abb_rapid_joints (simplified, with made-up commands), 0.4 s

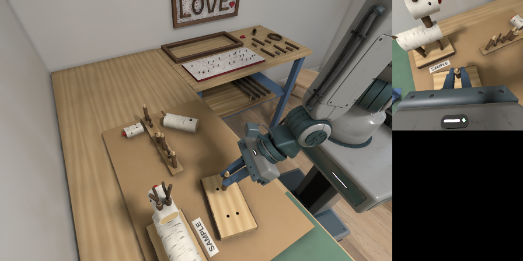R joints -23 21 -8 146 30 -29 -6, 488 49 154, 66 -12 -74, -17 -99 0, 13. Torso joints 537. Camera 656 283 619, -23 -65 -72, -94 33 1
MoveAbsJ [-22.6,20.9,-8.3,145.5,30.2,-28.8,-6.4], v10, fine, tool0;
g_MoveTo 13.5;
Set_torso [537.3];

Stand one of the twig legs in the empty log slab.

MoveAbsJ [-27.3,28.5,-5.0,142.3,33.7,-33.2,-4.4], v200, fine, tool0;
g_MoveTo 0.0;
